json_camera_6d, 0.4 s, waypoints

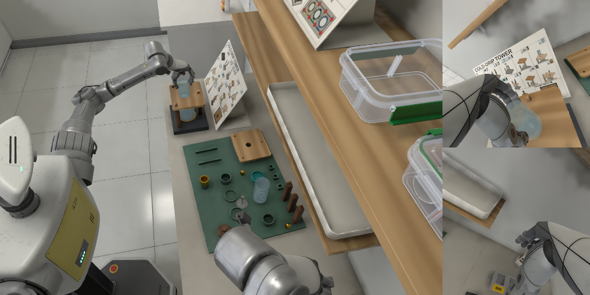R 143 283 633, -1 62 78, 100 0 1, 104, tips 9 -10 133, 25 112 135, 7 113 135, -11 113 131. L -181 -305 1459, -1 62 78, -82 44 -36, 51, tips 13 -16 134, 26 -83 135, 7 -84 135, -11 -46 60. Base. Camera 1200, 0 -62 -78
{"right": {"position": [0.143, 0.283, 0.633], "rotation": [-0.010, -0.781, 0.624, 1.000, -0.004, 0.012], "gripper": 0.104, "thumb": [0.009, -0.010, 0.133], "index": [0.025, 0.112, 0.135], "middle": [0.007, 0.113, 0.135], "ring": [-0.011, 0.113, 0.131]}, "left": {"position": [-0.181, -0.305, 1.459], "rotation": [0.566, 0.650, -0.507, -0.824, 0.436, -0.360], "gripper": 0.051, "thumb": [0.013, -0.016, 0.134], "index": [0.026, -0.083, 0.135], "middle": [0.007, -0.084, 0.135], "ring": [-0.011, -0.046, 0.060]}, "base": [0.000, 0.000, 0.000]}

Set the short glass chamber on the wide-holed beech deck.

{"right": {"position": [0.143, 0.283, 0.633], "rotation": [-0.010, -0.782, 0.624, 1.000, -0.004, 0.012], "gripper": 0.104, "thumb": [0.009, -0.010, 0.133], "index": [0.025, 0.112, 0.135], "middle": [0.007, 0.113, 0.135], "ring": [-0.011, 0.113, 0.131]}, "left": {"position": [-0.180, -0.301, 1.463], "rotation": [0.566, 0.650, -0.507, -0.824, 0.437, -0.360], "gripper": 0.036, "thumb": [0.011, -0.031, 0.132], "index": [0.025, -0.076, 0.134], "middle": [0.007, -0.076, 0.133], "ring": [-0.011, -0.046, 0.061]}, "base": [0.000, 0.000, 0.000]}
